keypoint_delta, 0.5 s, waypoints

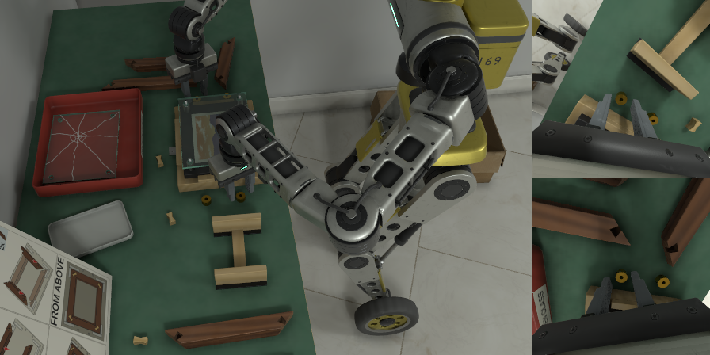R -171 953 986, 0 100 0, 86 0 51, 34. L -54 953 692, 0 100 0, -86 0 -50, 34. Base. Camera 1834, 0 80 61, 100 0 0

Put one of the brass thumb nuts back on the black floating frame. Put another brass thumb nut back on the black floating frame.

R500517500500500500500500500 L501516500499501500499501500 B500500500
